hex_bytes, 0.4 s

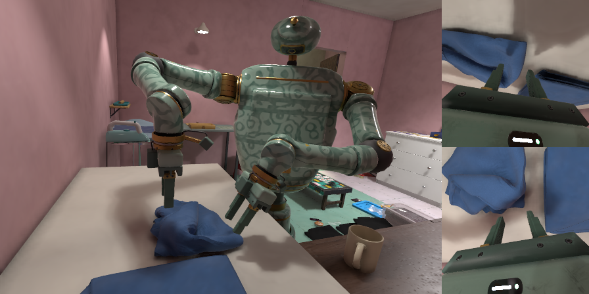R -108 240 493, -1 100 4, 32 4 -95, 48. L 55 312 521, -46 88 -8, 32 8 -94, 48. Base. Camera 1227, 2 22 97, 100 -7 0

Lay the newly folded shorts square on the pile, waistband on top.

8008008008008008009108528188A6800800800904800800800
